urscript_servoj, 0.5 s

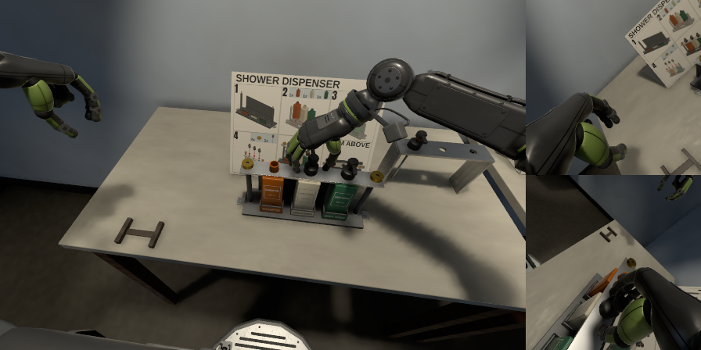R joints 88 36 -86 92 114 -67 -46, 462 -58 177, 0 -1 -100, -13 99 -1, 49, tips 15 15 124, 21 79 126, 4 79 125, -13 79 121, -27 82 109. L joints 136 89 -107 118 92 -80 20, 398 379 308, 0 -1 -100, -99 17 0, 33, tips 15 -23 125, 23 -71 125, 7 -71 125, -10 -40 66, -21 -39 59. Torso joints 424. Base. Head 7 50. Camera 99 10 568, 64 8 -77, 12 -99 0
servoj([1.5439, 0.6297, -1.4932, 1.6097, 1.9931, -1.1650, -0.8006]) # right
rq_move(124) # right
set_thumb([0.015, 0.015, 0.124]) # right
set_index([0.021, 0.079, 0.126]) # right
set_middle([0.004, 0.079, 0.125]) # right
set_ring([-0.013, 0.079, 0.121]) # right
set_little([-0.027, 0.082, 0.109]) # right
servoj([2.3767, 1.5515, -1.8735, 2.0542, 1.6042, -1.3950, 0.3567]) # left
rq_move(168) # left
set_thumb([0.015, -0.023, 0.125]) # left
set_index([0.023, -0.071, 0.125]) # left
set_middle([0.007, -0.071, 0.125]) # left
set_ring([-0.010, -0.040, 0.066]) # left
set_little([-0.021, -0.039, 0.059]) # left
set_torso([0.424])
set_base([0.000, 0.000, 0.0000])
set_head([0.1216, 0.8731])

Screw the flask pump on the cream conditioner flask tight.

servoj([1.5157, 0.5250, -1.4424, 1.4351, 2.0935, -1.3952, -1.1634]) # right
rq_move(123) # right
set_thumb([0.015, 0.014, 0.124]) # right
set_little([-0.027, 0.081, 0.109]) # right
servoj([2.3783, 1.5504, -1.8721, 2.0563, 1.6045, -1.3967, 0.3589]) # left
